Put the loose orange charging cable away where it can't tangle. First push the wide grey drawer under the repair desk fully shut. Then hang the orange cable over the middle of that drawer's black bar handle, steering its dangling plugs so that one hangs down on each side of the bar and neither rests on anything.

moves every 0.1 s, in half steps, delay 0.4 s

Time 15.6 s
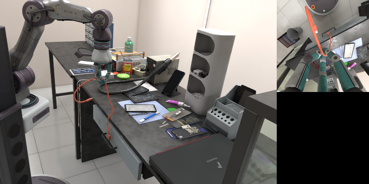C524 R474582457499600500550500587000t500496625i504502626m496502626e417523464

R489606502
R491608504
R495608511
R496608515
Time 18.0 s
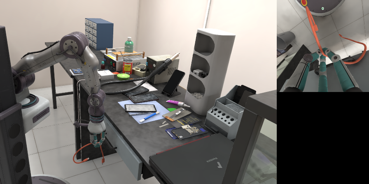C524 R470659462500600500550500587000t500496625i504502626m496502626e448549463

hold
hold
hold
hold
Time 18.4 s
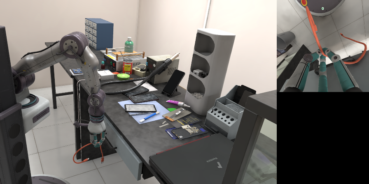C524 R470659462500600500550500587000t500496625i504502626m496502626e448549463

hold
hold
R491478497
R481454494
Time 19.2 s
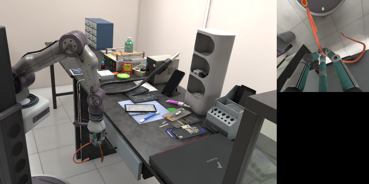C524 R468655461500600500550500587000t500496625i504502626m496502626e445545463

R494404492
R501398494
R504394495
R507392495
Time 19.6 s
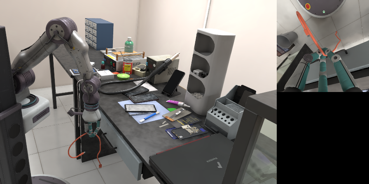C524 R464639458500600500550500587000t500496625i504502626m496502626e434533462

R507392495
R507392495
R505392494
R507392495
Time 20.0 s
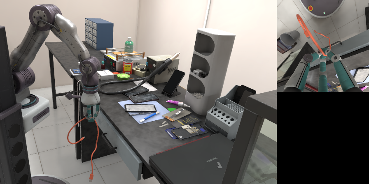C524 R464618457500600500550500587000t500496625i504502626m496502626e420524463

R508392494
R509394496
R512400497
R516410499
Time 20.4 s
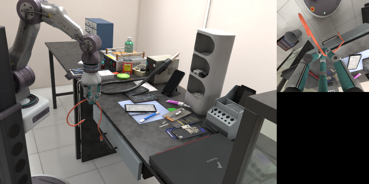C524 R465596456500600500550500587000t500496625i504502626m496502626e411520464

R522436504
R530462508
R532482512
R530488511
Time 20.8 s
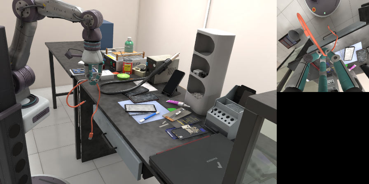C524 R467576455500600500550500587000t500496625i504502626m496502626e410520464

R517494508
hold
hold
hold
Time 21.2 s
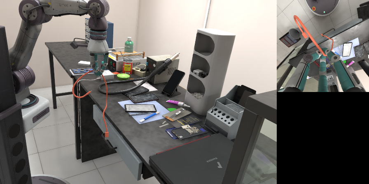C524 R472570457499600500550500587000t500496625i504502626m496502626e416522464

hold
hold
hold
hold
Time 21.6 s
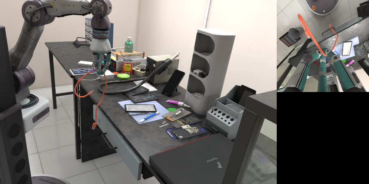C524 R473570457500600500550500587000t500496625i504502626m496502626e417523464

hold
hold
hold
hold
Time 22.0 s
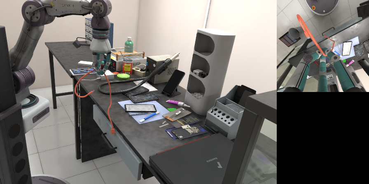C524 R473570457500600500550500587000t500496625i504502626m496502626e417523464

hold
hold
hold
hold
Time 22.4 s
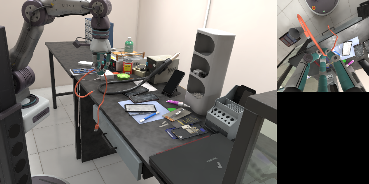C524 R473570457500600500550500587000t500496625i504502626m496502626e417523464

hold
hold
hold
hold
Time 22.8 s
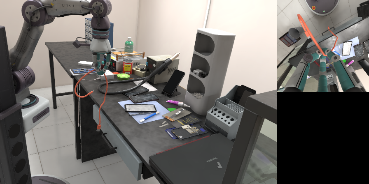C524 R473570457500600500550500587000t500496625i504502626m496502626e417523464

hold
hold
hold
hold
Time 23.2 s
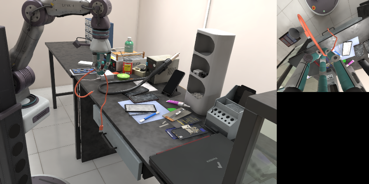C524 R473570457500600500550500587000t500496625i504502626m496502626e417523464

hold
hold
hold
hold
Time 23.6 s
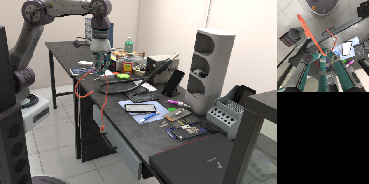C524 R473570457500600500550500587000t500496625i504502626m496502626e417523464

hold
hold
hold
hold
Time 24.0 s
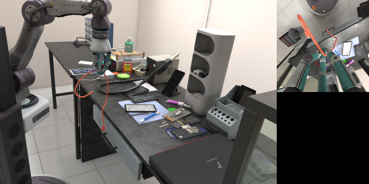C524 R473570457500600500550500587000t500496625i504502626m496502626e417523464

R504500502500492500500
R510502500500482500500
R516504499500472500500
R520506501500466500500
R523506501500460500500
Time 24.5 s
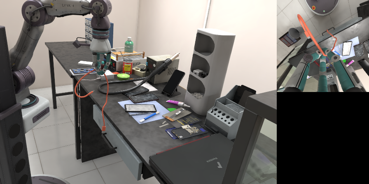C524 R473570457500600500548500588000t500496625i504502626m496502626e417523464

R524506503500460500500
R523506501500460500500
R522506504500460500500
R521506505500460500500
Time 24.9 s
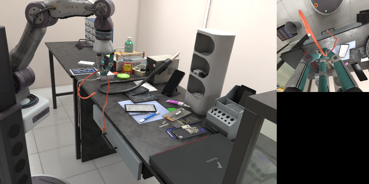C524 R477571457499600500527500596000t500496625i504502626m496502626e421525464

R522506507499460498500
R522506507499460498500
R522504507499460498500
R520506508500460500500
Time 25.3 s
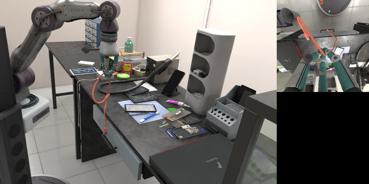C524 R481572457499600500500500600000t500496625i504502626m496502626e426528464

R520506511500460500500
R520506511500460500500
R520506511500460500500
R518506512500460500500
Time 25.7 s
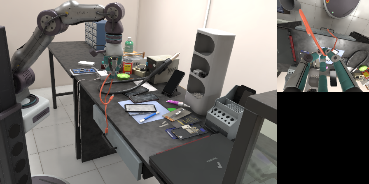C524 R485573458500600500476500597000t500496625i504502626m496502626e429530464

R519506514500460500500
R517504515499460498500
R516504513500462500500
R512504511500468500500
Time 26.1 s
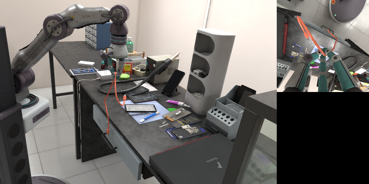C524 R489575460499600500450499586000t500496625i504502626m496502626e434533464

R508504509500476500500
R505502507
hold
hold
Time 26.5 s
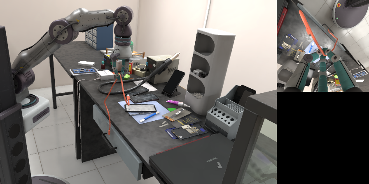C524 R493576463499600500427499568000t500496625i504502626m496502626e439538465

R498500501500500500500
hold
hold
R498498501
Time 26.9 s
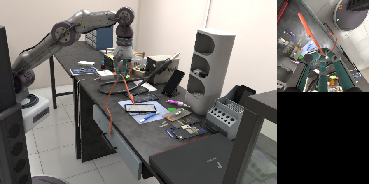C524 R493576464499600500423499564000t500496625i504502626m496502626e440539466

hold
hold
hold
R498518501
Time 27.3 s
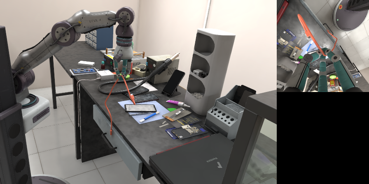C524 R493576464499600500423499564000t500496625i504502626m496502626e440539466

R498536501
R498546501
R498546501
R498546501
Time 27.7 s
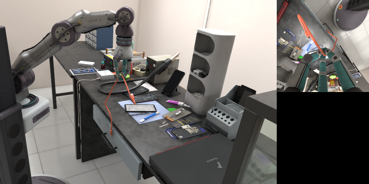C524 R493577463499600500423499564000t500496625i504502626m496502626e439538466

R497546502
R496546501500502500500
R496546498500506500500
R494546495499520498500
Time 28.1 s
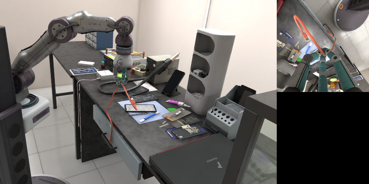C524 R493586463499600500423499564000t500496625i504502626m496502626e437536466

R492544491499532498500
R488542489500540500500
R488542489500542500500
R488542489500542500500
